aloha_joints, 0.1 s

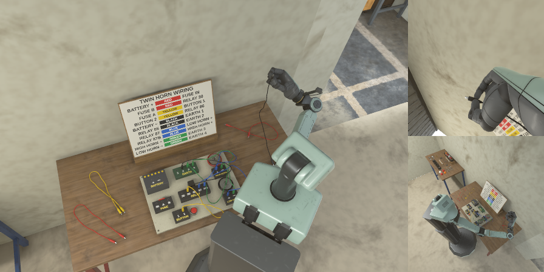R joints -4 41 70 117 -88 32, 624 251 523, -72 54 44, 64 75 14, 0, tips 23 43 129, 25 65 131, 8 54 76, -13 51 67. Torso joints 690. Base. Camera -411 11 1574, 49 26 -83, 51 -86 3
[-0.069, 0.710, 1.226, 2.038, -1.534, 0.565, 0.00, 0.023, 0.043, 0.129, 0.025, 0.065, 0.131, 0.008, 0.054, 0.076, -0.013, 0.051, 0.067, 0.690, 0.000, 0.000, 0.000]

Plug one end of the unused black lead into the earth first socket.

[-0.063, 0.726, 1.323, 2.007, -1.475, 0.662, 0.00, 0.024, 0.049, 0.126, 0.026, 0.060, 0.128, 0.008, 0.054, 0.076, -0.013, 0.051, 0.067, 0.690, 0.000, 0.000, 0.000]
